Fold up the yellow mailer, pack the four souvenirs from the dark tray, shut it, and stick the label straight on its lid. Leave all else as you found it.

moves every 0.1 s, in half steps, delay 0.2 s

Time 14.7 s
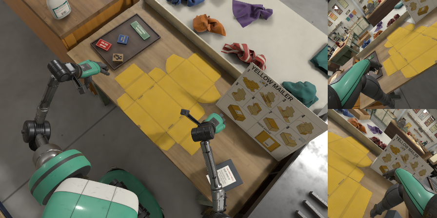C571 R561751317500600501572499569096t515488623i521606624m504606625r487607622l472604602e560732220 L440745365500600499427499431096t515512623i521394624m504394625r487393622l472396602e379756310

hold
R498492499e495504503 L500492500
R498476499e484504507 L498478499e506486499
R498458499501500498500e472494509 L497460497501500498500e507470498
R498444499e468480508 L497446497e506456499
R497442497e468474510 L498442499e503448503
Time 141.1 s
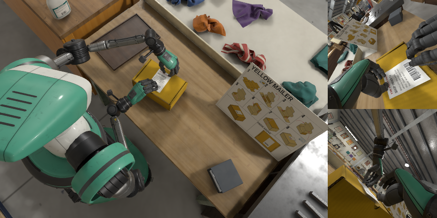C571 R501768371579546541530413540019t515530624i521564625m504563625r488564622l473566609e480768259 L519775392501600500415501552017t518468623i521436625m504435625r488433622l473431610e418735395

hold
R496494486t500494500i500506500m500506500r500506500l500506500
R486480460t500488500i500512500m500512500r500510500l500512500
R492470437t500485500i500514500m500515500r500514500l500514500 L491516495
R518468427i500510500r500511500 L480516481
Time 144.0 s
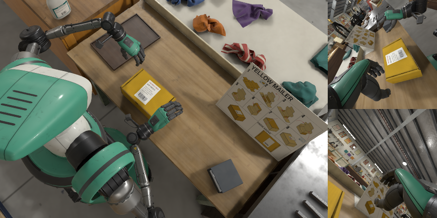C571 R526754336579546541530413540050t515514624i521579625m504579625r488580622l473581609e501750222 L476756397501600500413500550049t515485625i521421626m504421625r488420622l472418610e375727403

hold
R497498497
hold
hold
hold
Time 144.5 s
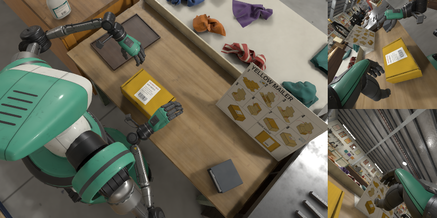C571 R526754336579546541530413540050t515514624i521579625m504579625r488580622l473581609e501750222 L476756397500600500413500550049t515485625i521421626m504421625r488420622l472418610e376727403

L512508460500506500500t500492500i500505500m500505500r500505500l500503500
L523518424500510500500i500511500m500511500r500511500l500509500
R498500499 L531522402500512500500t500493500i500512500m500511500r500512500l500510500
L532522400500512500500t500494500i500506500m500506500r500506500l500509500
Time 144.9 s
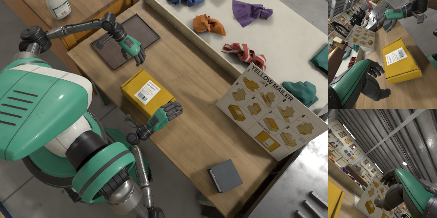C571 R526754335579546541530413540050t515514624i521579625m504579625r488580622l473581609e501750222 L477757395500600500414500551046t515484625i521422626m504422625r488421622l472419610e376728403

R500500500 L532520400500512500500t500498499m500501499r500503500l500504500
L530522403500512500500t500490498i500505499m500503499l500503500
L527528413500510500500t500498500i500501500m500501500
L524534426500510500500t500494499i500504499m500501500
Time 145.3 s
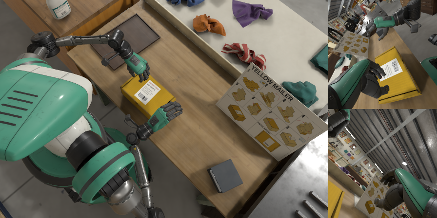C571 R526754335579546541530413540050t515514624i521579625m504579625r488580622l473581609e501750222 L484761375500600500419500558028t515475625i521432626m504432625r488432622l472430610e385734401

L518542453t500502500i500498500
L510548478t500502500
L504548495
L502540501
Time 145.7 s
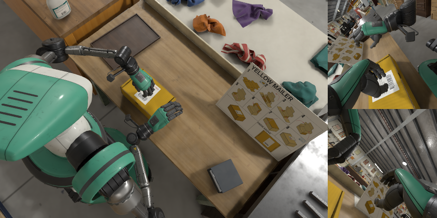C571 R526754335579546541530413540050t515514624i521579625m504579625r488580622l473581609e501750222 L489768360500600501423499564020t515470624i521436625m504434625r488433622l472431610e393739398

L500524500
hold
Lt500497500i500501500
Lt501491498i500504499m500501500
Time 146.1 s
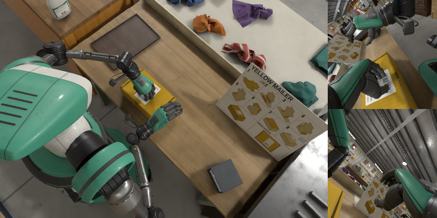C571 R526754335579546541530413540050t515514624i521579625m504579625r488580622l473581609e501750222 L489775359500600500423500563024t515473624i521434625m504434625r488433622l472431610e392741396

L499504502t501489498i500505499m500502500
L499480502t500495499i500499500m500498500r500497500l500497500
L494452508t499511501i500490501m500491501r500492500l500491500
L477434525t499520502i500484501m500487501r500489500l500488500
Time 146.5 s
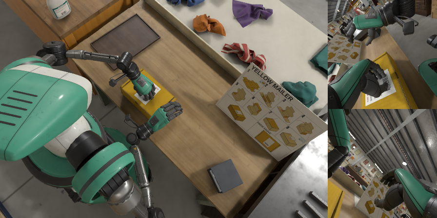C571 R526754335579546541530413540050t515514624i521579625m504579625r488580622l473581609e501750222 L489775359500600501423500564014t516465623i521438624m504435624r488433622l472431610e392741396

L459436544t500517501m500489500r500491500l500490499e460460527
L444446563i500493500
L437456575t500504500
L433462577
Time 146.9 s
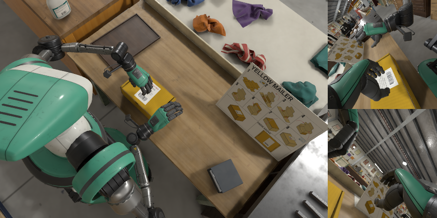C571 R526754335579546541530413540050t515514624i521579625m504579625r488580622l473581609e501750222 L484763365500600501423500563046t515483624i521422625m504422625r488421622l472419609e389737400

L433462577500500500500
L434462578
L438466573
L459478547
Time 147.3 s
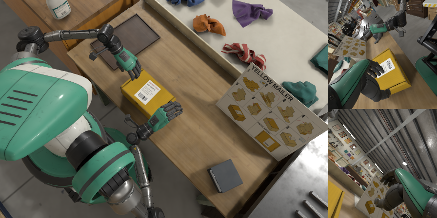C571 R526754335579546541530413540050t515514624i521579625m504579625r488580622l473581609e501750222 L470755381501600500422500563050t515486624i521421625m504420625r488421622l472418609e373727403

L485490519
hold
hold
hold
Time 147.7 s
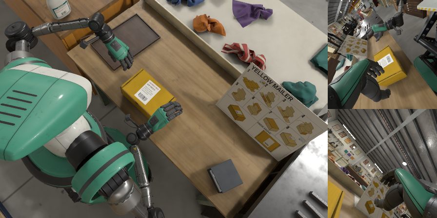C571 R526754335579546541530413540050t515514624i521579625m504579625r488580622l473581609e501750222 L463751389501600500422500563050t515486624i521421625m504420625r488421622l472418609e364720403

hold
L498500499
hold
hold
hold
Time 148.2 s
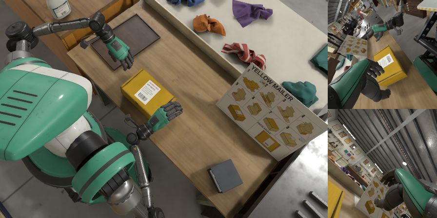C571 R526754335579546541530413540050t515514624i521579625m504579625r488580622l473581609e501750222 L463751389500600500422500563050t515486624i521421625m504420625r488421622l472418609e365720403

L500500500
hold
hold
hold
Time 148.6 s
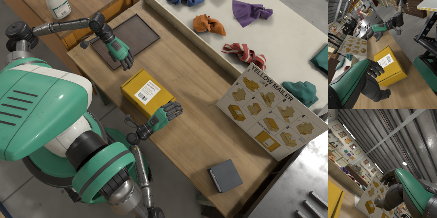C571 R526754335579546541530413540050t515514624i521579625m504579625r488580622l473581609e501750222 L463751389500600500422500563050t515486624i521421625m504420625r488421622l472418609e365720403

hold
hold
hold
hold
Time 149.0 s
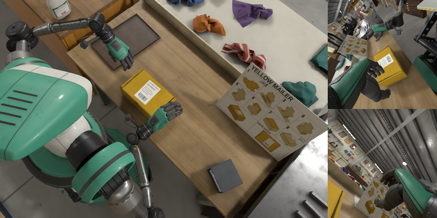C571 R526754335579546541530413540050t515514624i521579625m504579625r488580622l473581609e501750222 L463751389500600500422500563050t515486624i521421625m504420625r488421622l472418609e365720403

done
